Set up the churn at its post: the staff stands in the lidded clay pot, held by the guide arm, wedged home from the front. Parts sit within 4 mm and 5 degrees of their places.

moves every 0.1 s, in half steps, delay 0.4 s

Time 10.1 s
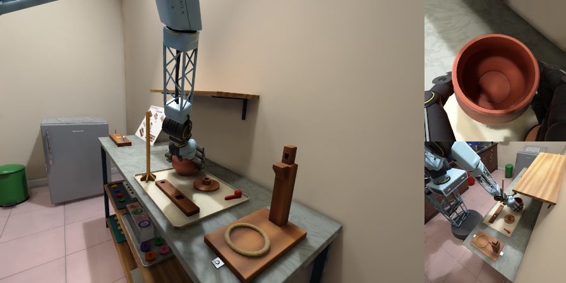C513 R475573463505570571600499494130t500422676i530569678m500575678r470570678e473426354

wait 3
R500496500
R500488500
R500478500
R500464500
R499456497
R501450498
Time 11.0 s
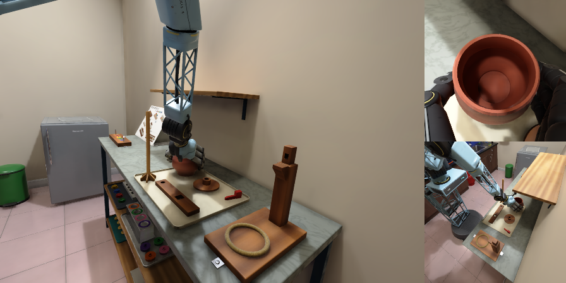C513 R475573463505570571600499494128t500423676i530568678m500574678r470569678e473425354

R501454498
R498472499
hold
hold
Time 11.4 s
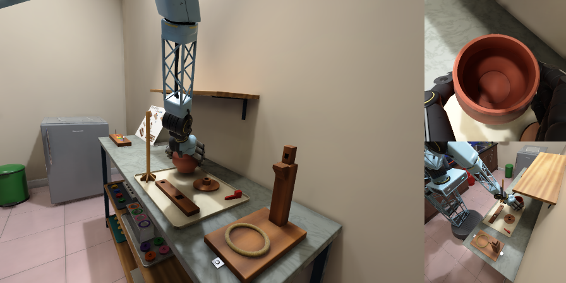C513 R475566463505570571600499494128t500423676i530568678m500574678r470569678e471419351

hold
R514490473502510501500
R530482445500522500500e468458493
R543476418500532500500e456442490
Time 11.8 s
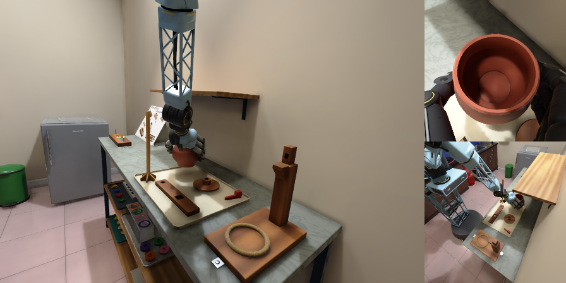C513 R475561463505570571600499494128t500423676i530568678m500574678r470569678e470417349

R547476409500534500500e455444488
R555482402500536500500e462450484
R557482401498538499500e465458484
R555486402498538499500e470464484
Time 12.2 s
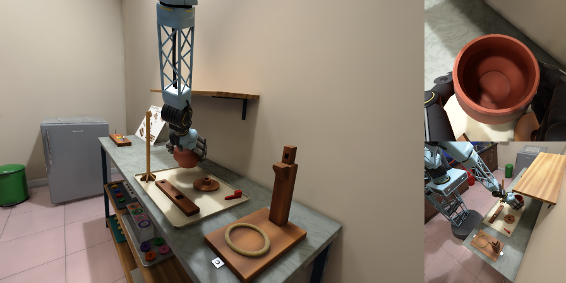C513 R479560456512570571599499485128t500423676i530568678m500574678r470569678e465411348

R553490401498538499500
R554492399500538500500
R556492400500538500500
R554496399498536499500
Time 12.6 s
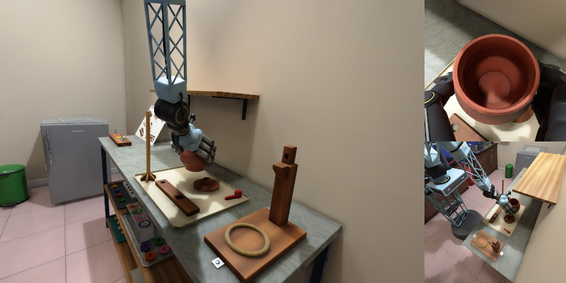C513 R489556440526570567593500463128t500423676i530568678m500574678r470569678e460404345

R550498401498536499500
R549498400498536499500
R550500398498538499500
R550502398498538499500
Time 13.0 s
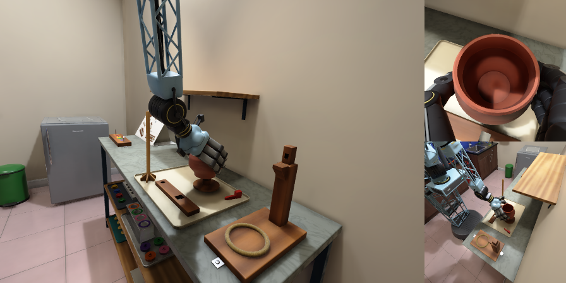C513 R500555419543570558580500441128t500423676i530568678m500574678r470569678e457399340

R547502399498538499500
R544502399498536499500e499498494
R544502397500536500500e500500493
R543504398500536500500e503502492
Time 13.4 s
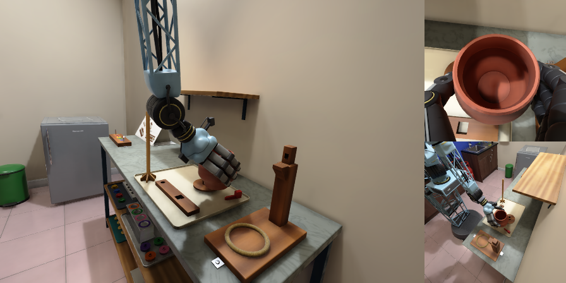C513 R510555399556570545564499423128t500423676i530568678m500574678r470569678e456396337

R541504397498538499500e506504492
R538504398498536499500e506504492
R536508404498534499500e510508492
R524522432500524500500
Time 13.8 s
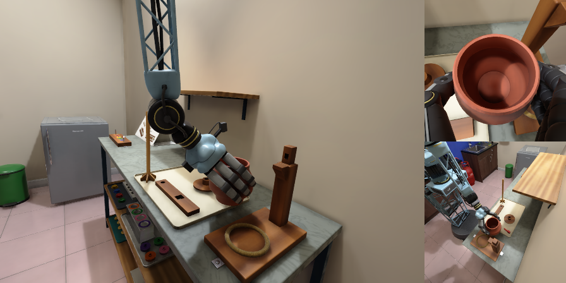C513 R519556378565570530542499409128t500423676i530568678m500574678r470569678e456396334

R513534463498514499500
R503528488
R500510500
R497498501
